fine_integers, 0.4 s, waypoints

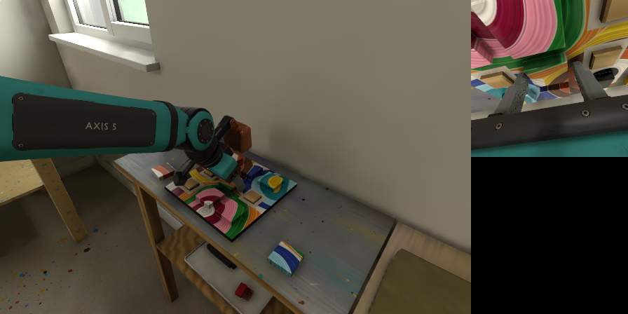R 699 1 28, 50 -7 -86, 14 99 0, 66. Camera 282 -316 448, 68 49 -55, 58 -81 0
69917,116,2772,1868,26034,-498,6614

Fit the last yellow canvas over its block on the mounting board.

71674,2296,5999,1748,25965,-473,6614
